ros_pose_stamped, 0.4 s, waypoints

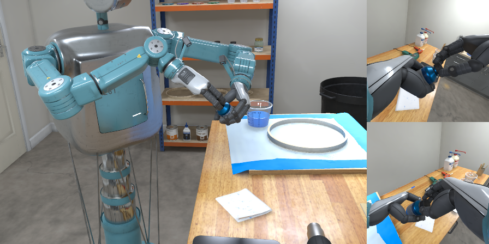R 540 88 311, 12 66 -74, 97 -24 -6, 18, tips 16 30 124, 24 62 125, 6 65 125. L 540 101 256, -10 -83 -55, -99 6 8, 7, tips 14 -34 122, 19 -61 123, 5 -52 118. Camera 1312 -589 660, -75 54 -37, 60 80 -4
right_pose: {position: {x: 0.5397, y: 0.0878, z: 0.3113}, orientation: {x: -0.742, y: -0.566, z: -0.264, w: 0.242}}
right_gripper: {position: 0.0185}
right_thumb: {thumb_x: 0.0158, thumb_y: 0.0302, thumb_z: 0.1241}
right_index: {index_x: 0.0244, index_y: 0.0624, index_z: 0.1251}
right_middle: {middle_x: 0.0056, middle_y: 0.0651, middle_z: 0.1252}
left_pose: {position: {x: 0.5398, y: 0.1005, z: 0.2562}, orientation: {x: 0.615, y: -0.628, z: 0.300, w: 0.371}}
left_gripper: {position: 0.0071}
left_thumb: {thumb_x: 0.0143, thumb_y: -0.0340, thumb_z: 0.1216}
left_index: {index_x: 0.0190, index_y: -0.0607, index_z: 0.1230}
left_middle: {middle_x: 0.0049, middle_y: -0.0516, middle_z: 0.1181}

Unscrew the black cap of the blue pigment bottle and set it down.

right_pose: {position: {x: 0.5397, y: 0.0877, z: 0.3114}, orientation: {x: -0.742, y: -0.566, z: -0.264, w: 0.242}}
right_gripper: {position: 0.0037}
right_thumb: {thumb_x: 0.0178, thumb_y: 0.0527, thumb_z: 0.1161}
right_index: {index_x: 0.0223, index_y: 0.0509, index_z: 0.1213}
right_middle: {middle_x: 0.0054, middle_y: 0.0529, middle_z: 0.1204}
left_pose: {position: {x: 0.5398, y: 0.1006, z: 0.2564}, orientation: {x: 0.615, y: -0.628, z: 0.299, w: 0.371}}
left_gripper: {position: 0.0320}
left_thumb: {thumb_x: 0.0147, thumb_y: -0.0173, thumb_z: 0.1236}
left_index: {index_x: 0.0195, index_y: -0.0765, index_z: 0.1252}
left_middle: {middle_x: 0.0048, middle_y: -0.0717, middle_z: 0.1231}
